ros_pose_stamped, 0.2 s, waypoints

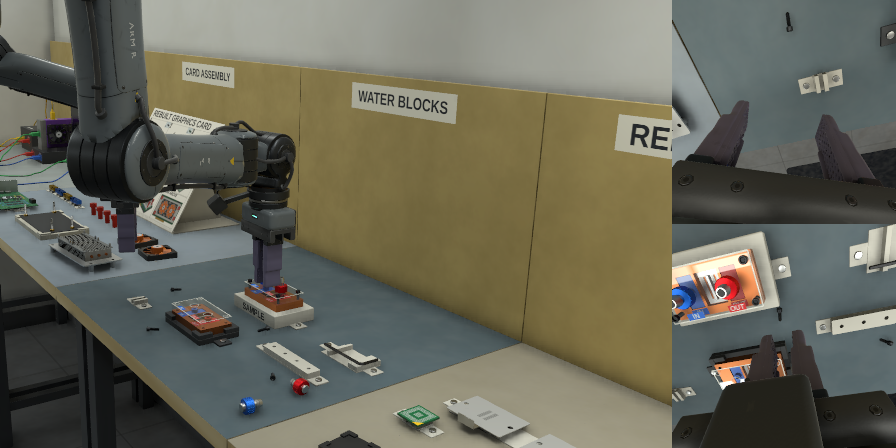R 374 -63 99, -1 0 -100, -3 -100 0, 18. L 254 234 109, 0 0 -100, -43 -90 0, 68. Base. Camera -278 -1084 505, 59 76 -25, 79 -61 3
right_pose: {position: {x: 0.3742, y: -0.0628, z: 0.0994}, orientation: {x: 1.000, y: -0.014, z: -0.003, w: 0.002}}
right_gripper: {position: 0.0180}
left_pose: {position: {x: 0.2539, y: 0.2341, z: 0.1089}, orientation: {x: -0.975, y: 0.222, z: -0.001, w: 0.002}}
left_gripper: {position: 0.0681}
base: {forward: 0.0000, left: 0.0000, turn_left: 0.000}

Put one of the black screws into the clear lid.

right_pose: {position: {x: 0.3787, y: -0.0564, z: 0.0774}, orientation: {x: 1.000, y: -0.014, z: -0.001, w: 0.000}}
left_pose: {position: {x: 0.2506, y: 0.2519, z: 0.1119}, orientation: {x: -0.984, y: 0.179, z: -0.001, w: 0.002}}
base: {forward: -0.0001, left: 0.0001, turn_left: 0.000}
